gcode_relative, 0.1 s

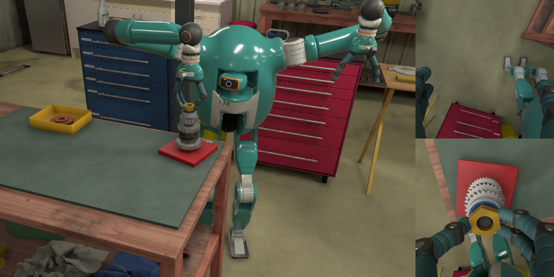R 432 -183 198, 0 0 -100, -39 -92 0, 29, tips 0 -24 145, 12 23 146, -12 21 146. L 326 404 279, -1 0 -100, 0 -100 0, 126, tips 0 75 145, 12 -74 147, -12 -74 147. Base. Camera 1592 -148 698, -88 2 -48, 1 100 4

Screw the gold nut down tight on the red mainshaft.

T1 G91 G1 X-0.8 Y0.1 Z0.1 A0.0 B-0.1 C-12.1 S14.1
